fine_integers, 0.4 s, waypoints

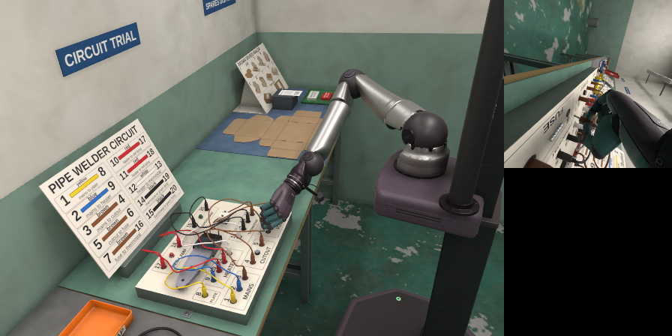R 437 278 857, 73 42 -54, -50 86 0, 0, tips 18 35 106, 19 55 108, 7 45 63, -10 42 57, -21 41 52. Base. Camera -59 1083 1591, 46 -73 -50, -86 -50 -7
43667,27814,85740,-5625,20874,3043,9,1786,3475,10603,1870,5458,10800,660,4510,6329,-989,4226,5698,-2145,4109,5189,0,0,0

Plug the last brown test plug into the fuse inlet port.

43459,27695,84990,-5630,20884,3023,0,1836,3936,10373,1932,4985,10526,657,4516,6283,-1001,4224,5676,-2120,4201,5181,-9,49,-2
